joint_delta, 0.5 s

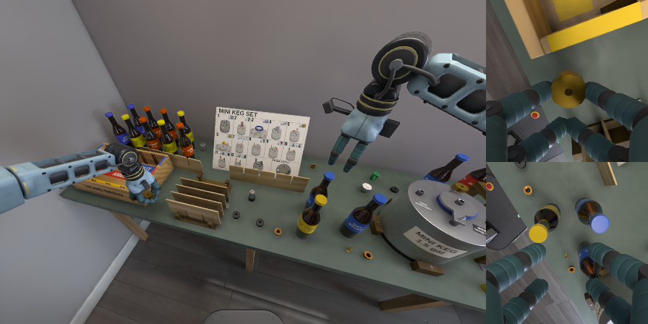R joints 107 58 -86 105 -77 105 -91, 447 -253 1071, 0 0 -100, 76 -65 0, 35, tips 18 -26 131, 19 26 131, -19 26 131, -19 -26 131. L joints 91 57 -115 83 -87 65 -9, 509 357 803, 1 0 -100, 83 -56 1, 22, tips 18 20 130, 19 -18 130, -19 -5 130, -19 5 130. Torso joints 668. Base. Head 0 45. Camera 135 0 1371, 70 0 -71, 0 -100 0

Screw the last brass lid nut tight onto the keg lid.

R501499501498501501500499i500499499m500500500r500500500 L622540519555533629504485t500484495i500524489m500522487r500479487 T499 B500500500
